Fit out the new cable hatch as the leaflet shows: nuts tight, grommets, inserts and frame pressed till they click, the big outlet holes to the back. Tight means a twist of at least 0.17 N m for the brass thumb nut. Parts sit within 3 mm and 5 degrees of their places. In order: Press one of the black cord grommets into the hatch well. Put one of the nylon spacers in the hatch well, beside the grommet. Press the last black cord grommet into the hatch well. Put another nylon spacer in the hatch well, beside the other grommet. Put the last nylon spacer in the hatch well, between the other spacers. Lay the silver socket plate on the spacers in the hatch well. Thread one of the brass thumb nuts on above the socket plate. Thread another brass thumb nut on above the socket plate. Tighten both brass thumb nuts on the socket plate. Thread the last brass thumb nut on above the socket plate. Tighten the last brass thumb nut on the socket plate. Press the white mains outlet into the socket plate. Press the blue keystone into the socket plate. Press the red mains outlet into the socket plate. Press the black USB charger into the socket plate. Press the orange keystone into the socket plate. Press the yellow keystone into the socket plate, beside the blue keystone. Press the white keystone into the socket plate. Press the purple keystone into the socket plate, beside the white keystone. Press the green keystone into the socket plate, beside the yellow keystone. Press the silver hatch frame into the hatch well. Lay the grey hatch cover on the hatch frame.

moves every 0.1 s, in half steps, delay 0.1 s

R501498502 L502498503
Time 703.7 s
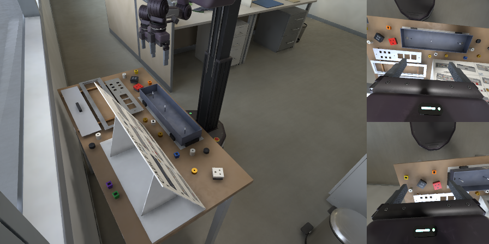C542 R462656561500600500555500417110e511620636 L483626488500600500555500417110e549532465

R500498500
R497496495498498504500
R491494485495492508500
R482490471491488512500
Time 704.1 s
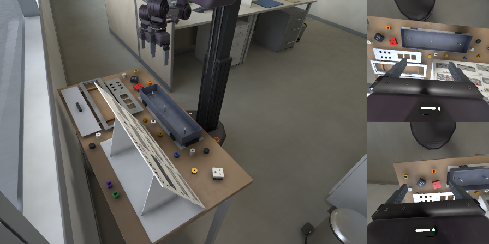C542 R461655560498600499556500417110e510620636 L483626488500600500555500417110e549532465

R475484459489484516500
R471478445487478522500
R470472434485474525500
R470468427483470529500
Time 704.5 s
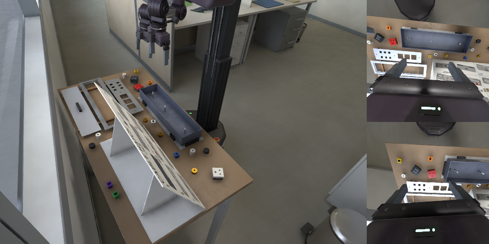C542 R455652549485598490568503426110e503620635 L483626488500600500555500417110e549532465

R473464420481466530500
R477460416479460531500
R482460413480456533500
R489462416483454534500e416476488
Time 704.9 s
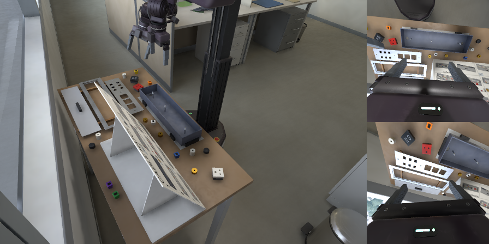C542 R449643528467588467586514450110e484617632 L483626488500600500555500417110e549532465

R495466421485450533500e414468489
R499476433488446531500e413462492
R503488447491446528500e414454496
R499500463497446525500e415446498
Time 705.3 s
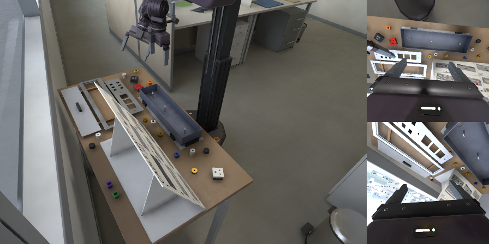C542 R448638513463577448593531480110e469611630 L483626488500600500555500417110e549532465

R491512482503448521500e418438500
R476532498507452512500e425432503
R455548515509458504500e433430505
R437550531511466496500e442434509
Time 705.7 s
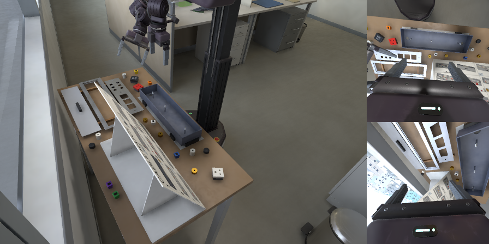C542 R444643510475575439589543516110e451598631 L483626488500600500555500417110e549532465

R425544545511472491500e450434509
R416534558512478488500e456432512
R410522571512486486500e462432514
R408506579510490482500e467436515
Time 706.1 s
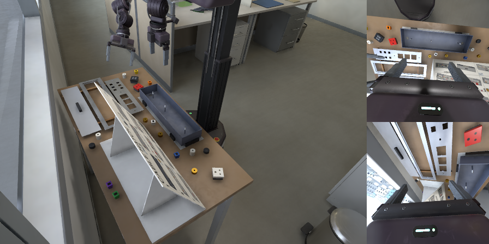C542 R424653522493582443587533537110e438579635 L483626488500600500555500417110e549532465

R408492584508494481500e473438517
R412480583508498481500e480438517 L501498502
R418470585505502481500e482442513
R424460583502506480500e488450514
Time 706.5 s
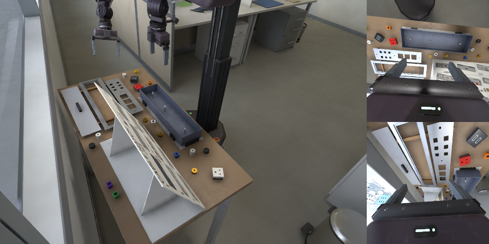C542 R404649540507585447590518540110e433566641 L483626488500600500555500417110e549532465

R431454579501508483500e492456514
R440452571498508485500e493460511
R450450565496508486500e495466510
R458450558496508486500e497470507
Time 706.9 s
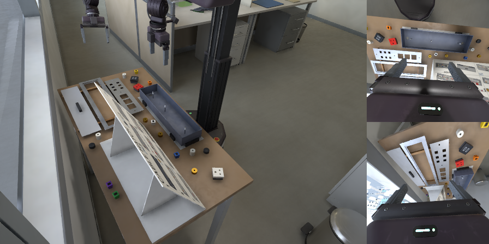C542 R391640555513583446593508535110e432558645 L483626488500600500555500417110e549532465

R466456548496508489500e495476503
R474462539495508491500e498480501
R481468530496506493500e497484499
R487478522497504495500
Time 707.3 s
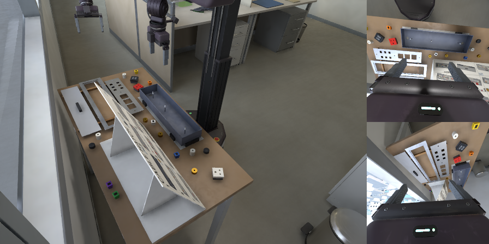C542 R383631565517580442596502529110e432552649 L483626488500600500555500417110e549532465

R496486512
hold
R504498500
hold
hold
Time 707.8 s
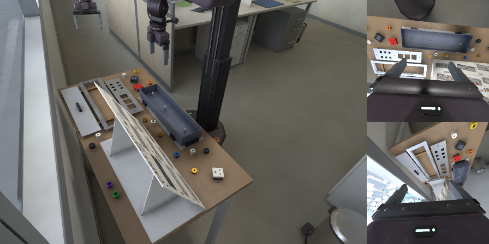C542 R382629567517579441596500528110e432551650 L483626488500600500555500417110e549532465

hold
hold
R505496501
R507496500
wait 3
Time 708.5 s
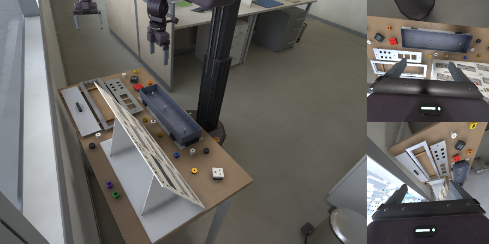C542 R382629567517579441596500528110e432551650 L483626488500600500555500417110e549532465

R510504508502500499460 L507502500500506500460
R519512516504500500460 L516504500500516500460
R529526529508500502460 L528508500500528500460
R542538542511502503500 L538512498500542500500
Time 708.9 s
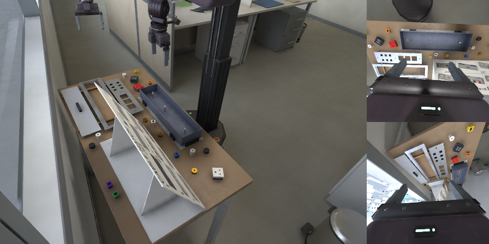C542 R385632570517581444596500528109e433552654 L485627488500600500545500411109e551533464

R557552556515502505500 L551518495500556500500
R566562567518502506460 L558522495500566500460e538502493
R571568572521502504464 L562524495500570500464e545500494
R571570576521502504500 L561524493501570502500e545506496
